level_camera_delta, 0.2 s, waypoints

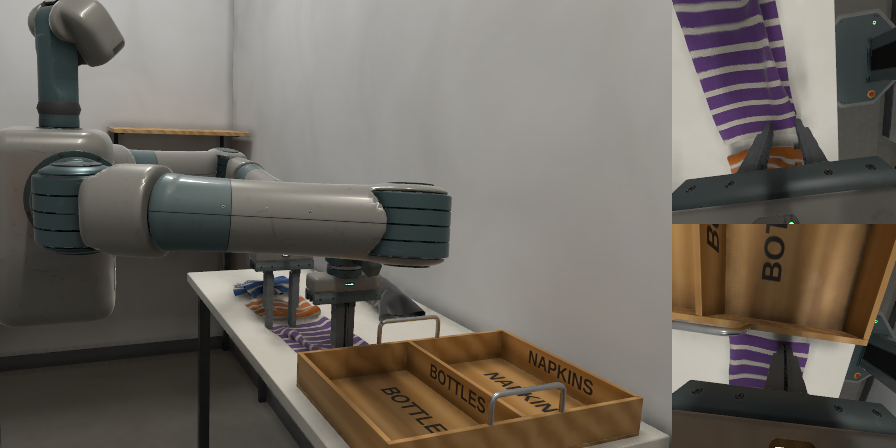R 25 430 1114, 0 100 0, -92 0 -39, 2. L -104 431 1341, 0 100 0, -92 0 -40, 41. Base. Camera 445, 1 16 99, 100 -4 0

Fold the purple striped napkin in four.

R495485500499499505498 L500502500500500501501 B500501500
